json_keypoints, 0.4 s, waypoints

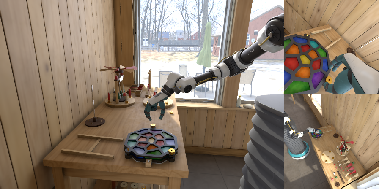R 393 -465 108, 0 0 -100, 100 -5 0, 40, tips 15 19 124, 24 74 125, 6 75 125, -10 40 66, -21 39 60. Base. Camera 576 369 489, -13 -95 -29, -99 14 0
{"arm": {"points": [393.3, -464.3, 228.2, 362.5, -462.9, 108.3, 422.8, -466.1, 108.1], "thumb": [15.2, 19.1, 124.3], "index": [23.8, 74.3, 125.0], "middle": [6.1, 74.6, 124.9], "ring": [-9.9, 40.2, 66.1], "little": [-21.1, 39.2, 59.9]}, "base": [0.0, 0.0, 0.000]}

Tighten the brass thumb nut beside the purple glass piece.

{"arm": {"points": [389.3, -465.7, 229.0, 359.0, -464.0, 109.1, 418.9, -467.3, 109.0], "thumb": [15.3, 18.6, 124.4], "middle": [6.0, 74.6, 124.9], "ring": [-10.0, 40.3, 65.8], "little": [-21.7, 39.0, 59.2]}, "base": [-0.8, -0.4, 0.001]}
